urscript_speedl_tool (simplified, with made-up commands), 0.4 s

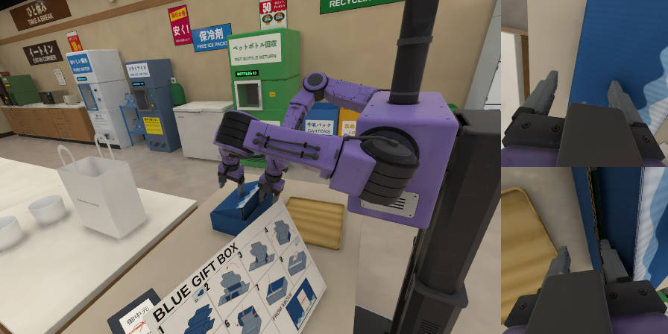R 24 555 819, -20 97 11, -85 -23 46, 49. L -126 496 856, -13 96 26, 87 24 -43, 80. Base. Camera 637, -4 43 90, 100 9 0

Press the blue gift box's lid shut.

right: speedl(in_tool([0.000, -0.088, -0.108, 0.00, 0.00, 0.00]), a=5)
right: rq_move(120)
left: speedl(in_tool([-0.004, 0.011, 0.021, 0.00, 0.00, 0.00]), a=5)
left: rq_move(37)
set_base([0.000, 0.000, 0.000])
